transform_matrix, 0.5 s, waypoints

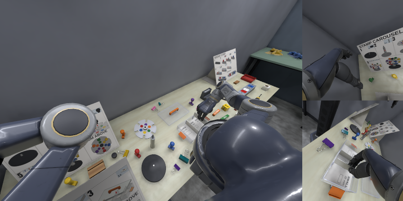R 285 -593 77, 1 7 -100, 3 100 7, 0, tips 15 39 124, 24 52 125, 6 52 125, -10 43 56, -22 42 51. L 433 318 374, 0 1 -100, -94 -34 0, 96, tips 15 12 123, 21 -106 124, 4 -106 125, -13 -107 122, -28 -104 102. Base. Camera 101 -50 667, 60 -42 -68, -57 -82 0
right matrix: -1.000 0.028 0.007 0.285 0.028 0.997 0.068 -0.593 -0.005 0.068 -0.998 0.077; gripper: 0.000; thumb: 0.015 0.039 0.124; index: 0.024 0.052 0.125; middle: 0.006 0.052 0.125; ring: -0.010 0.043 0.056; little: -0.022 0.042 0.051
left matrix: 0.337 -0.942 0.002 0.433 -0.942 -0.337 0.006 0.318 -0.005 -0.004 -1.000 0.374; gripper: 0.096; thumb: 0.015 0.012 0.123; index: 0.021 -0.106 0.124; middle: 0.004 -0.106 0.125; ring: -0.013 -0.107 0.122; little: -0.028 -0.104 0.102
base: 0.000 0.000 0.000

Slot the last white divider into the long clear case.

right matrix: -1.000 0.028 0.006 0.285 0.029 0.997 0.067 -0.594 -0.004 0.067 -0.998 0.064; thumb: 0.016 0.054 0.119; index: 0.022 0.045 0.122; middle: 0.005 0.045 0.121; ring: -0.010 0.042 0.056; little: -0.021 0.041 0.052
left matrix: 0.337 -0.942 0.002 0.433 -0.942 -0.337 0.005 0.318 -0.004 -0.003 -1.000 0.374
